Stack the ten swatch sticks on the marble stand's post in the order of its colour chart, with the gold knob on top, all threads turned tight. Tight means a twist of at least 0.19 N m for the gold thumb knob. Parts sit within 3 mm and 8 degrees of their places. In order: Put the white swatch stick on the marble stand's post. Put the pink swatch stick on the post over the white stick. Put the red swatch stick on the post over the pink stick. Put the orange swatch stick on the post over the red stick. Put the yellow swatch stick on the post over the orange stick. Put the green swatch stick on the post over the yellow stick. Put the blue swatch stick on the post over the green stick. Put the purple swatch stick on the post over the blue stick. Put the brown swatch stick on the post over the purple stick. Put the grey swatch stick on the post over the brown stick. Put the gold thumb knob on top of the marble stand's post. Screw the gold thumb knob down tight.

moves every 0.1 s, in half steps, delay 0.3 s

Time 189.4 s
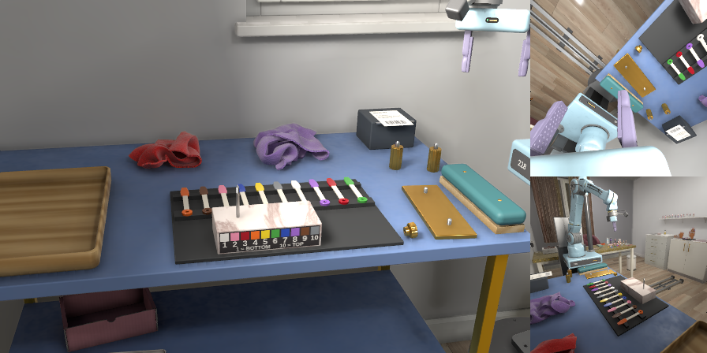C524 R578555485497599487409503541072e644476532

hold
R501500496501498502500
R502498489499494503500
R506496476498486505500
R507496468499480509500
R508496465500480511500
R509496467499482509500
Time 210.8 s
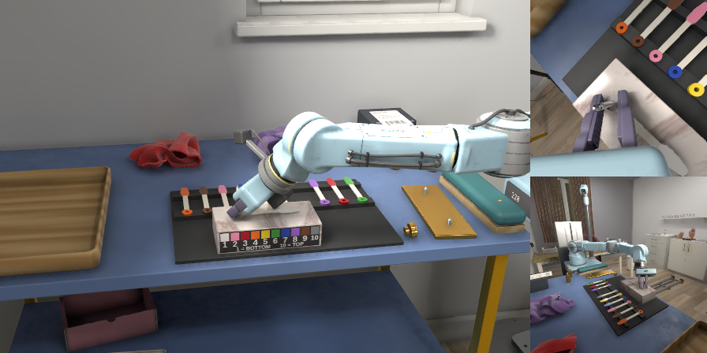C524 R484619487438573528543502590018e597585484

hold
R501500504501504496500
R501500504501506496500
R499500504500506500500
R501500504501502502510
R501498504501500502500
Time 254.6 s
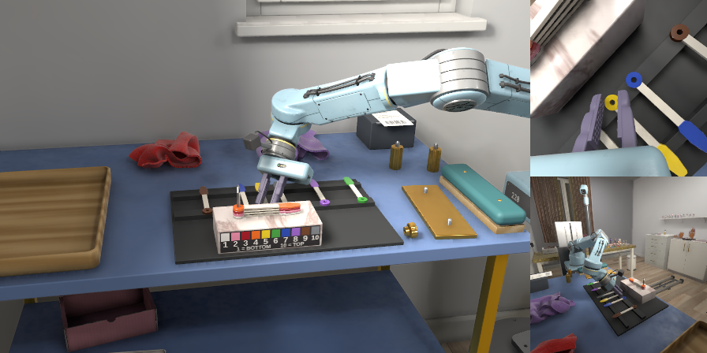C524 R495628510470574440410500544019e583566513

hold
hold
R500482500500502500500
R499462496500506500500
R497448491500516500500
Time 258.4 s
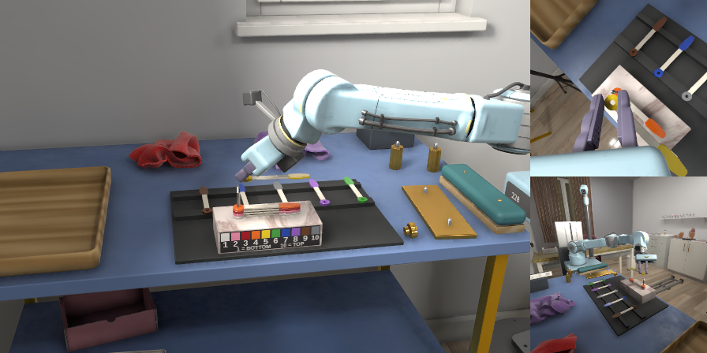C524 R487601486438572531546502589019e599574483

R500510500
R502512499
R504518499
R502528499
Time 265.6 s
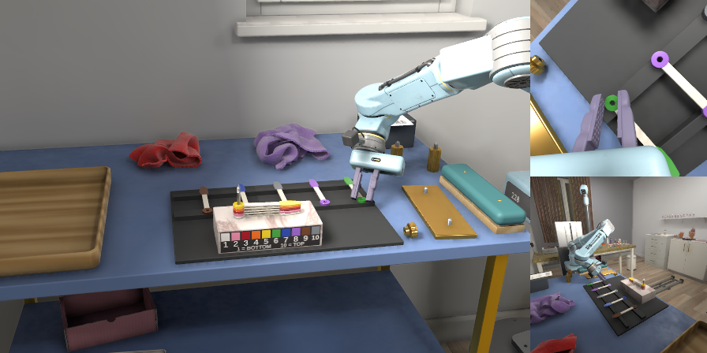C524 R543629518476578442407500538019e601549494

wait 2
R497482499
R492462496500506500500
R481448488500518500500e526474488
R466444478500528500500e533476479
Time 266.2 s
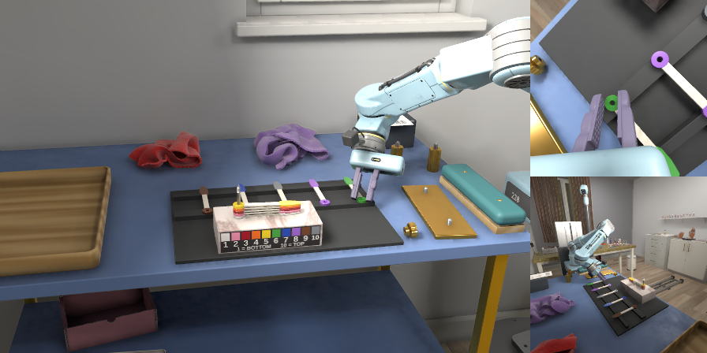C524 R543628518476578442407500538019e601548494

R458440473500534500500e536478476
R454436472500536500500
R454440472500536500500
R456450473501536502500
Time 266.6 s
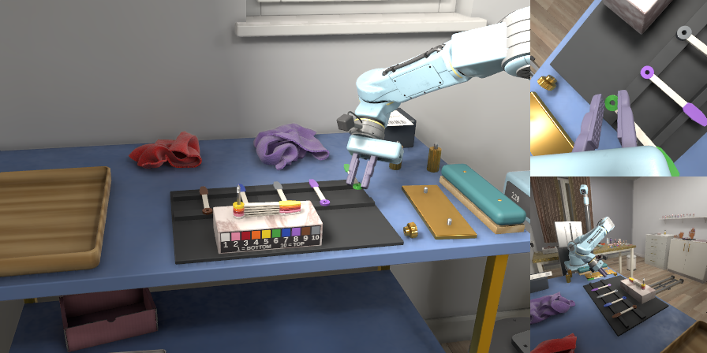C524 R537617515468578446414500551019e608543491

R454458472501538502500
R455468472500538500500
R456480473500536500500
R456488473501536502500e510532469
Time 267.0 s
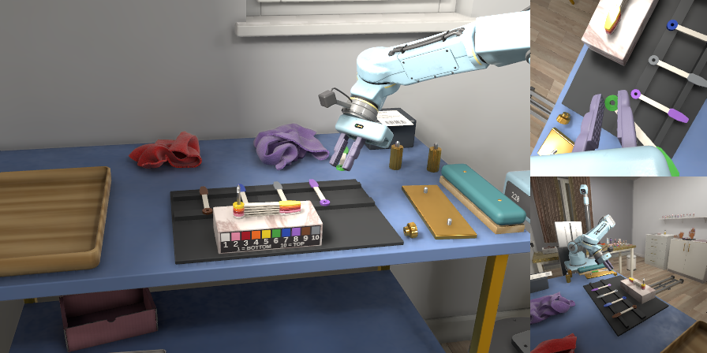C524 R528605509455578457431500573019e614541486

R456496473501536502500e506538470
R456500473500536500500e503540473
R457500475500536500500
R457500475500536500500
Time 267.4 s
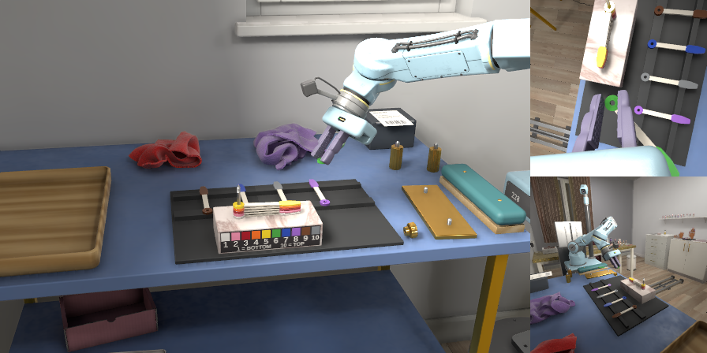C524 R518601503444578471454500589019e617546480

R458500473500538500500
R458502473500538500500
R459500475501536502500
R459500475501536502500
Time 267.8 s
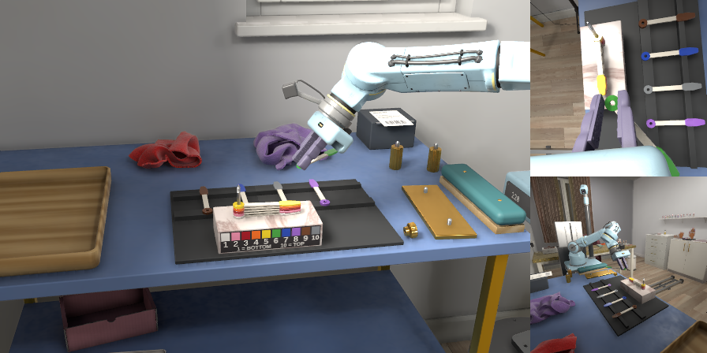C524 R508601498439578487479500598019e615555476

R459500475500538500500
R459500475500538500500
R461500476498536501500
R464500477498532501500
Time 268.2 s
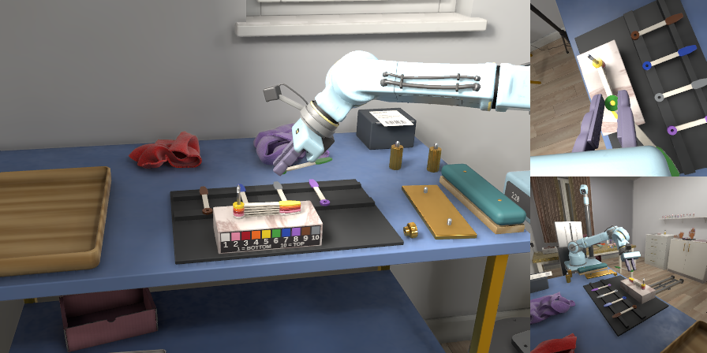C524 R499601492438578505507500600019e610564476

R472500482500526500500
R481502488500518500500
R491500493499510503500
R497500499
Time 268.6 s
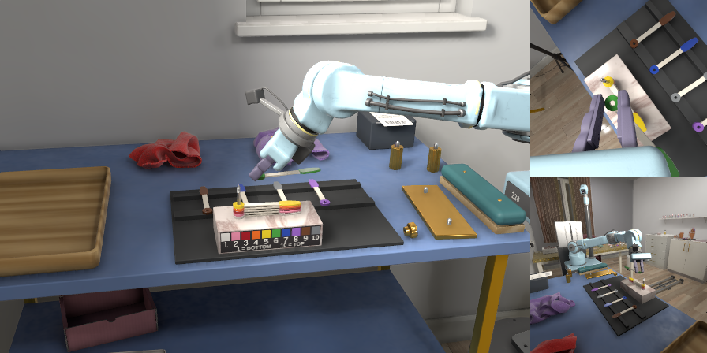C524 R491601487441578520532500595019e601571482

R500500500500500500500
hold
hold
R483500506501502508500
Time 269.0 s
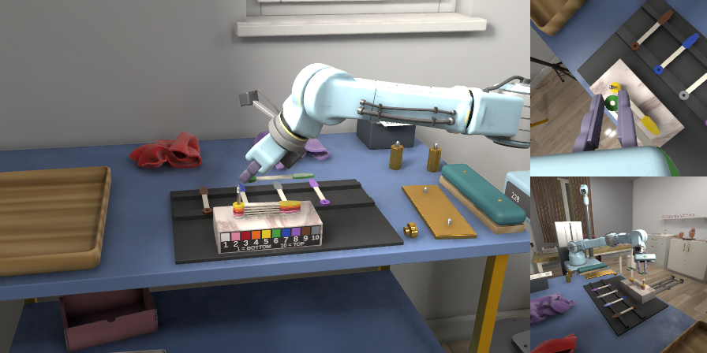C524 R489601486441577524538500593019e599572484

R468500512501502515500
R472504510502502510500
R488504502
R496508499501500502500
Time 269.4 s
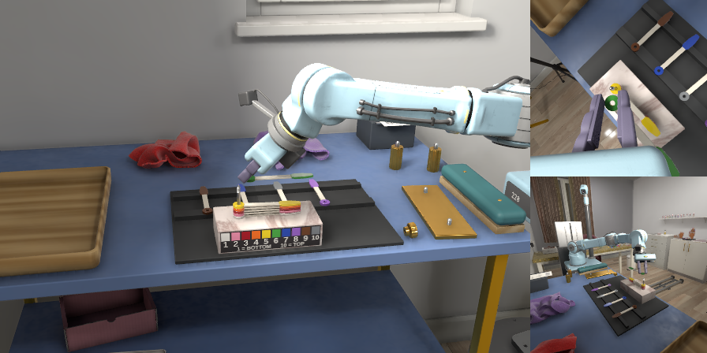C524 R487601487439575525539501592019e598574485

R500510500
R502514499
R502516499
R502524499
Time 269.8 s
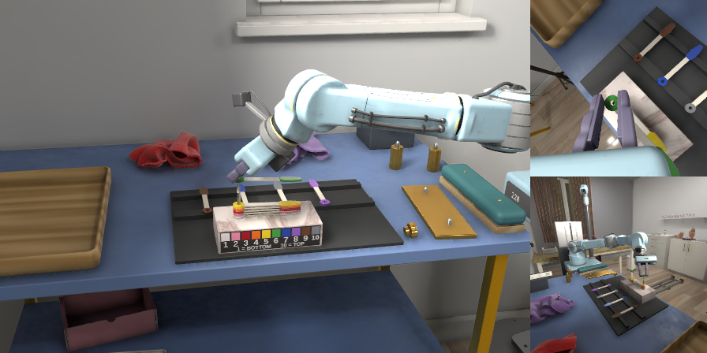C524 R484603487437573525539502592019e597576486

R502530499
R499538503499500498500
R499534503497500497500
R499524503
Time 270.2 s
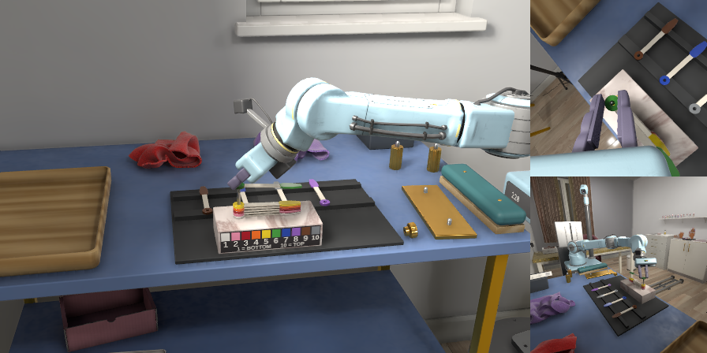C524 R484607487436573525539502592019e597578484

R499512504
hold
R499502504500500500500
hold
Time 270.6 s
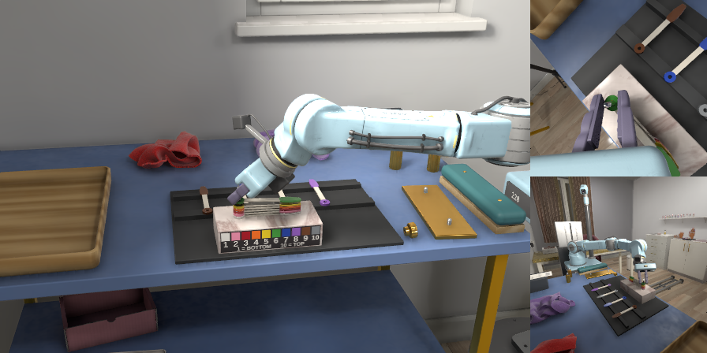C524 R484613487437574524539503592019e597581484

hold
R499500504500500500510
R499500504500500500509
hold
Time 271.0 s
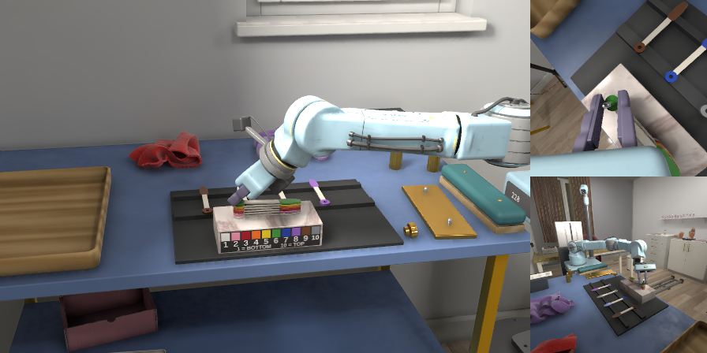C524 R484613487437574523538503592019e597581484

hold
hold
R503500501
R503496503
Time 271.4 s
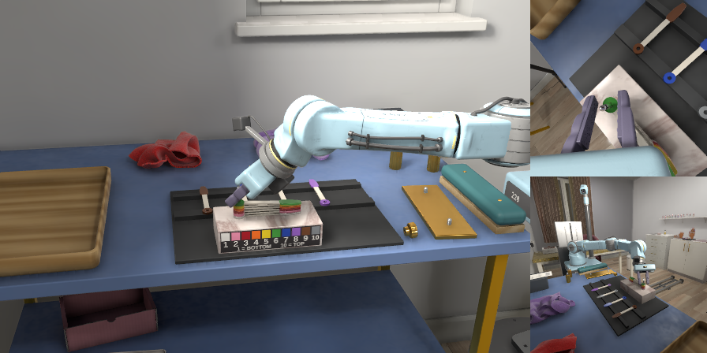C524 R484613488437574523538504592028e597581484

R503484503500498500500
R504472499500492500500
R511464494500482500500
R514460491501472502500
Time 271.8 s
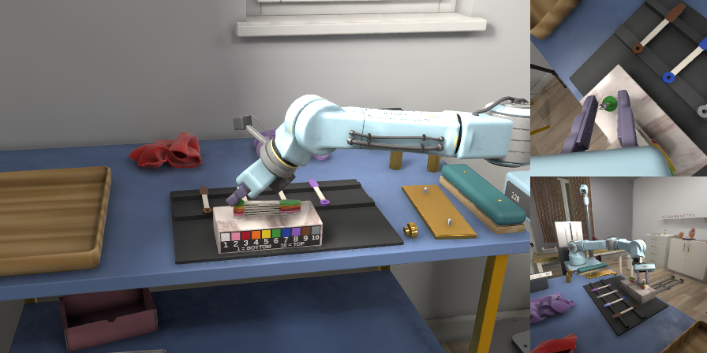C524 R485612488437574523538503592028e598580484

R512464498501468502500e522464485
R508472505500466500500
R501486515502466499500
R496494523502466499500
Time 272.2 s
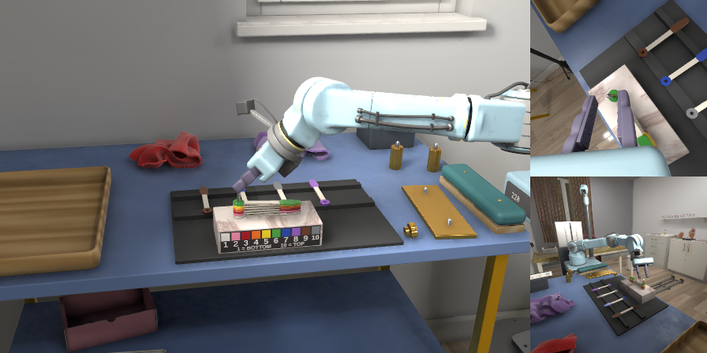C524 R487604487433573511520503598028e603572481

R493502528500464500500
R492500531501464502500
R493500528501464502500
R494500525502464499500
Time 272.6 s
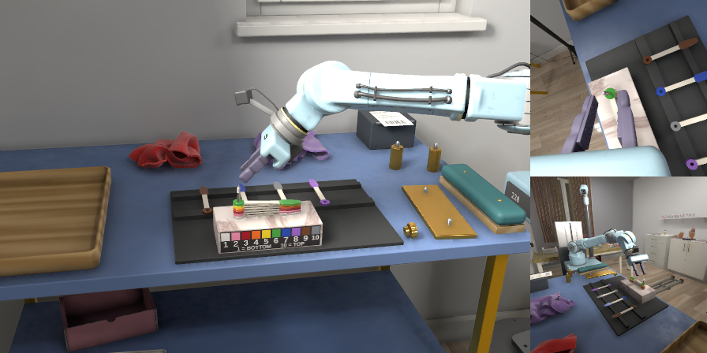C524 R487602492432574494495503600028e602565484

R495500527502464499500
R495504527500464500500
R495508527500464500500
R496512525500466500500
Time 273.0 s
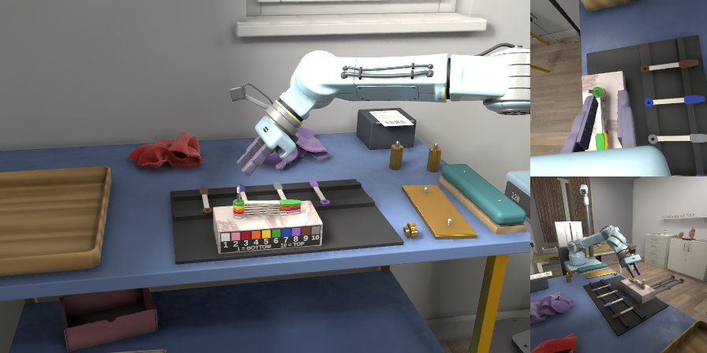C524 R485602497436573477468502595028e598559491

R500520523500464500500
R500526523500464500500e471512543
R501532521500466500500
R501538521500466500500
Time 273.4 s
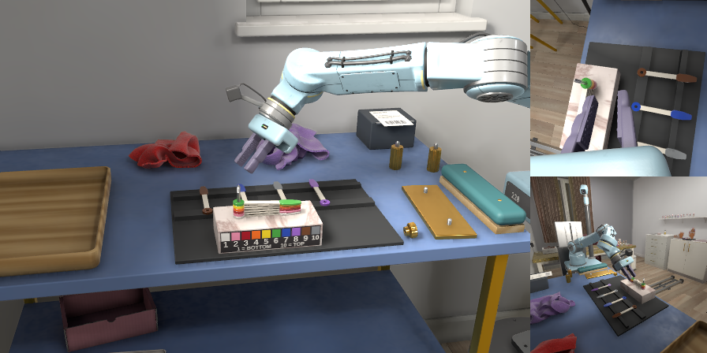C524 R485605503444573461444501583028e591557502

R503540520500464500500
R503542520500464500500
R502540518502466499500
R502536518503470501500
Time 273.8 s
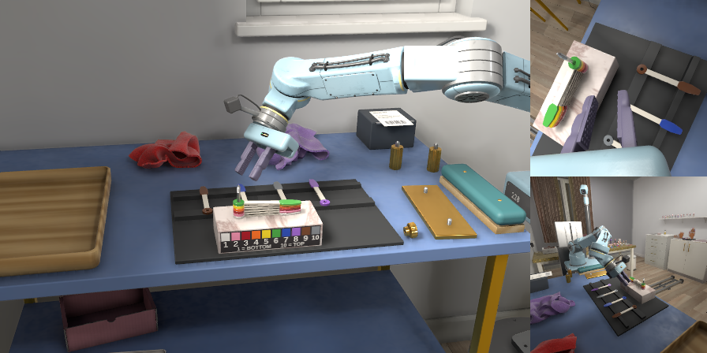C524 R485612507456573448424501566028e585561511

R504530516500476500500
R503518509500484500500
R502510506500492500500
R500504500
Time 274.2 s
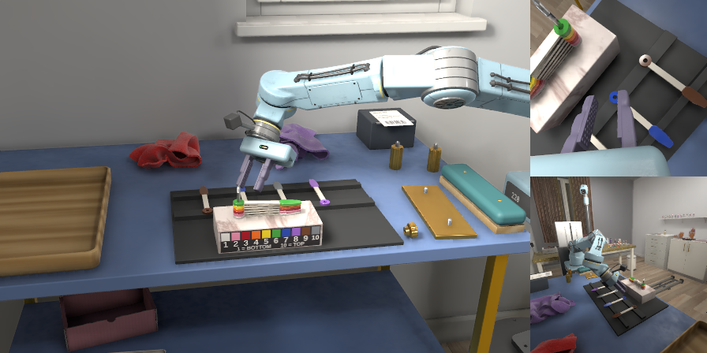C524 R486620511468573440412500547028e579567521

hold
hold
R495512491
R492524484
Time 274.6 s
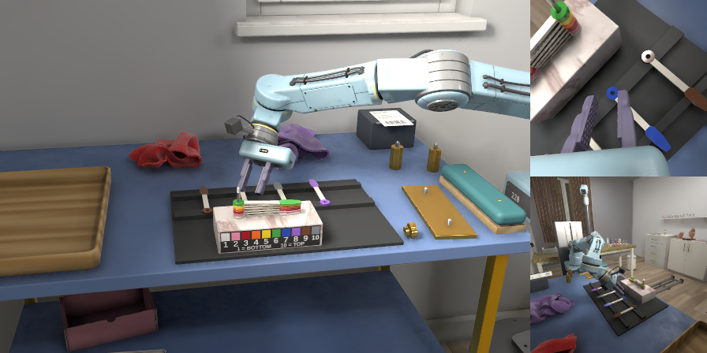C524 R486621512470573439410500544028e578568522

R493532486
R497532491
R500520494
R504510494
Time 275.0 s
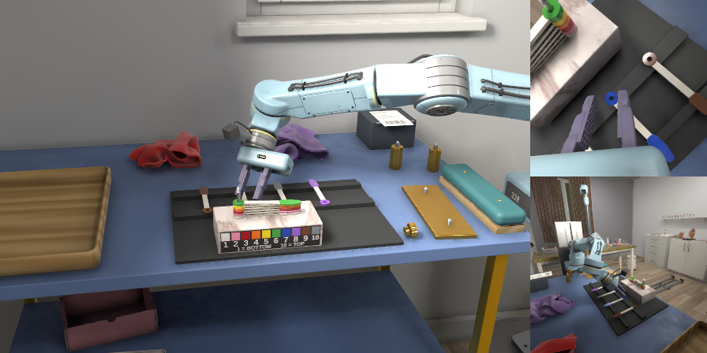C524 R485625509470573439410500544028e578572522

hold
R502500499
hold
R500500500500500500486
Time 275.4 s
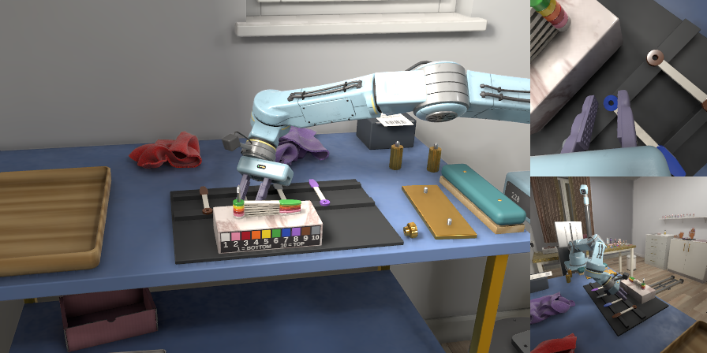C524 R485628508470573439410500544028e578573521

hold
hold
hold
hold
R500500500500500500493
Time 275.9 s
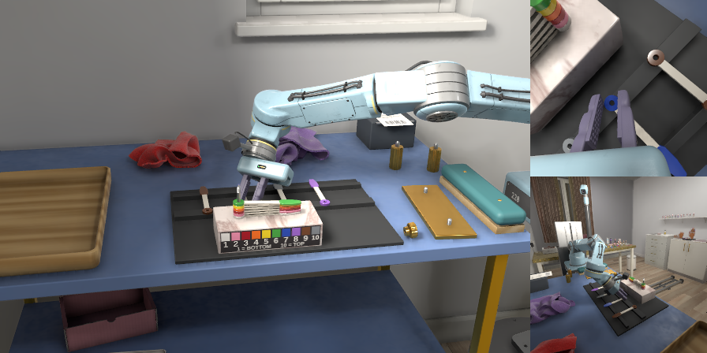C524 R485628508470573439410500544019e578573521

R500500500500500500504
hold
hold
hold
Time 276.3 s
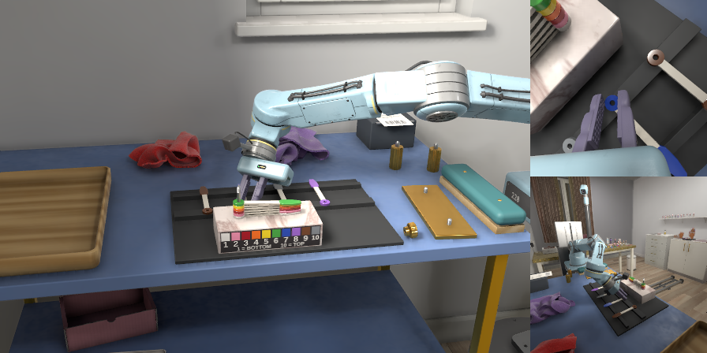C524 R485628508470573439410500544018e578573521

hold
R502482499500502500500
R501462497500506500500
R501448491500516500500
R499444485500528500500
R501440480500534500500
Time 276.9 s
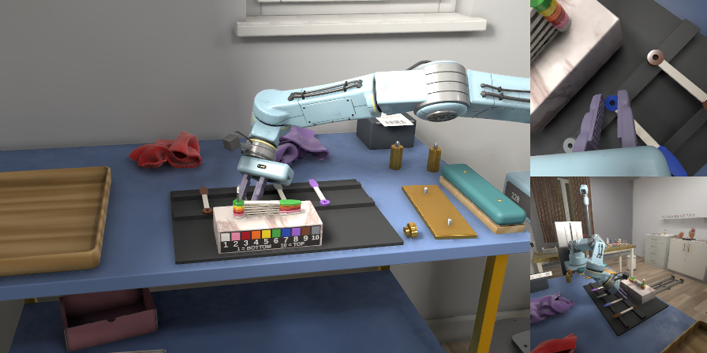C524 R485626508469573439411500545019e579571520

R501438480500536500500
R501444480500538500500
R499452481502538499500e537480444
R501460480502536499500
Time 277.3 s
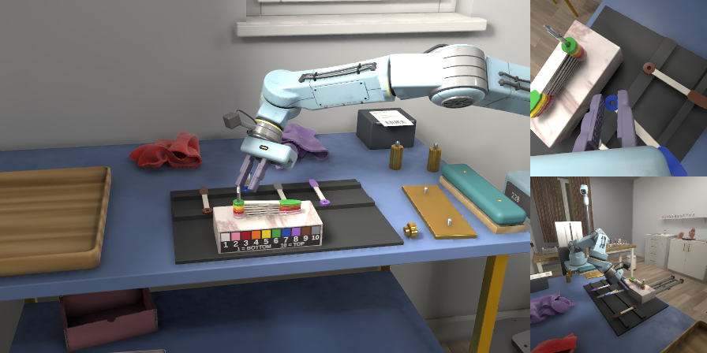C524 R485615505459573445420500560019e583563513

R501470480501536502500
R502480482501536502500
R503488480500538500500
R502496482500538500500
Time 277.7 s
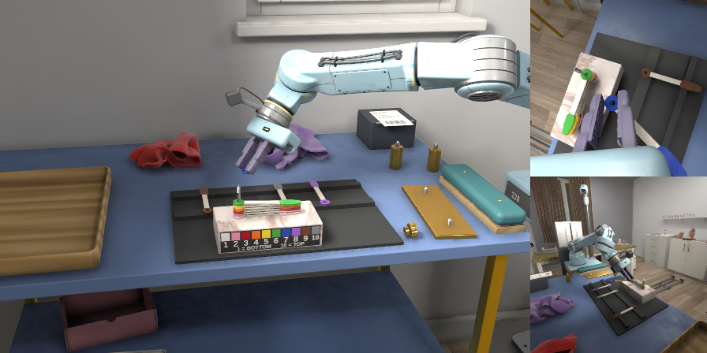C524 R486604501445574460442500581019e593557499

R502498482500536500500
R504500482500536500500
R506500481502538499500
R505500479503536501500
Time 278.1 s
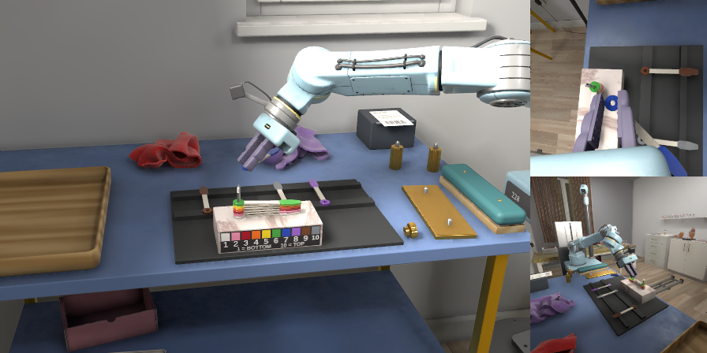C524 R486601497436573477467500594019e599559490

R504500482501536502500
R505500483500538500500
R506500483500538500500
R506500481500536500500
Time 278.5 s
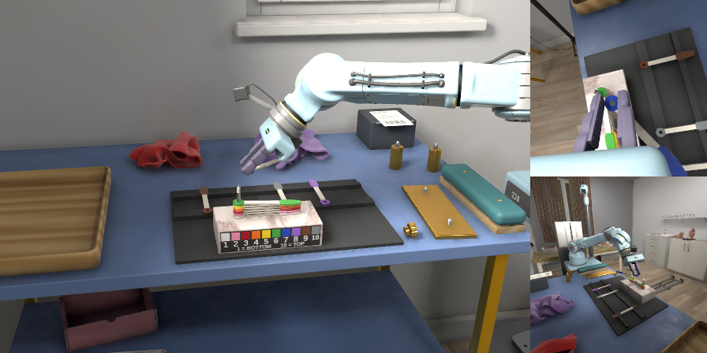C524 R487601493432573496493500600019e603564483

R506500481500536500500
R505502483500536500500
R505502485500534500500
R504500488500526500500
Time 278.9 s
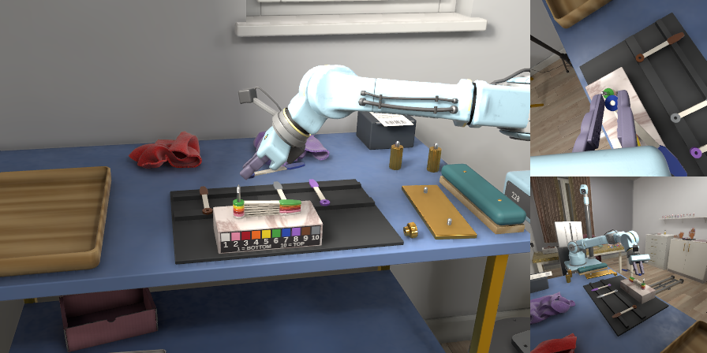C524 R488601489434573514521500598019e603571480

R504498492501518502500
R501500497499510503500
hold
R500500500
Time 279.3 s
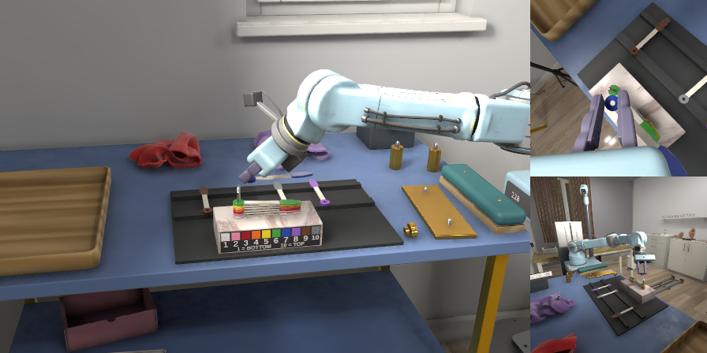C524 R489601486438573529542499591019e601574481

hold
R498500501
R483498506502498506500
R469496509502496512500
R473500508502498510500
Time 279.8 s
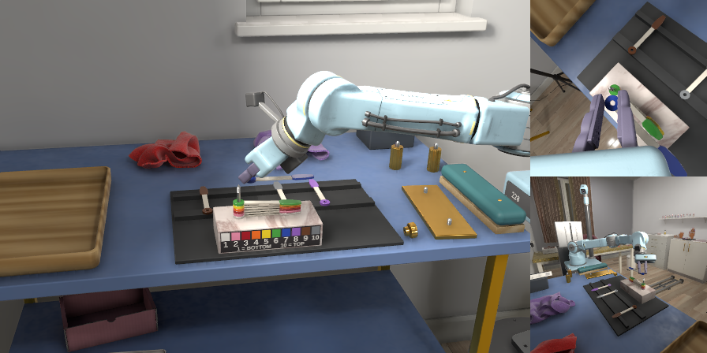C524 R490601486438573530544500590019e601575481

R489504504
R496508501501500502500
R500512500
R502514499
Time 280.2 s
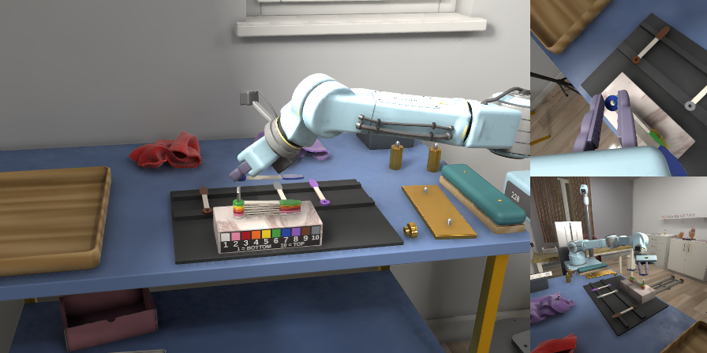C524 R485601487434569530543502590019e598577484

R502516499
R502520499
R503526501
R500532500497500499500
